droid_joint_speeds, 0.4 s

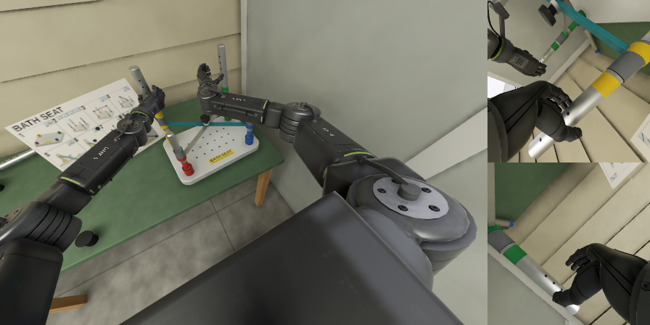R joints 67 28 -74 70 -20 -59 -1, 757 -261 310, 55 -84 1, 84 55 -6, 51, tips 13 7 104, 18 71 106, 3 71 106, -10 71 102, -23 73 91. L joints 66 15 -75 62 -39 -14 13, 766 4 291, 99 11 3, -11 99 5, 43, tips 10 -12 104, 18 -67 106, 4 -67 106, -10 -67 103, -23 -66 92. Torso joints 653. Base. Camera 118 -36 652, 49 -28 -82, -49 -87 0

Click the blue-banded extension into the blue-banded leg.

[0.00, 0.02, 0.02, 0.05, 0.01, 0.00, 0.02, 0.37, 0.000, 0.000, 0.000, 0.000, 0.000, 0.000, 0.000, 0.000, 0.000, 0.000, 0.000, 0.000, 0.000, 0.000, 0.000, 0.02, 0.05, -0.07, 0.12, 0.09, -0.08, -0.03, 0.36, 0.003, -0.003, 0.000, 0.000, 0.003, 0.000, 0.000, 0.003, 0.000, 0.000, 0.003, 0.000, 0.000, 0.000, 0.000, 0.000, 0.000, 0.000, 0.000]
